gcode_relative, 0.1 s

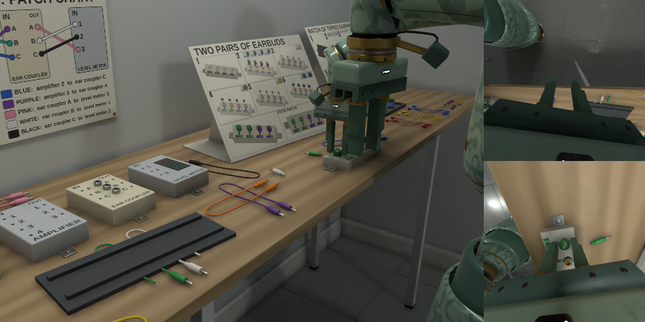R 427 29 41, -2 1 -100, 98 -22 -2, 26. L 308 426 189, -1 0 -100, 45 89 0, 29. Base. Camera 211 1090 405, 38 -86 -35, -92 -40 0

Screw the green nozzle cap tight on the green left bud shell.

T1 G91 G1 X0.6 Y0.5 Z-0.1 A0.2 B-0.5 C11.9 S26.3
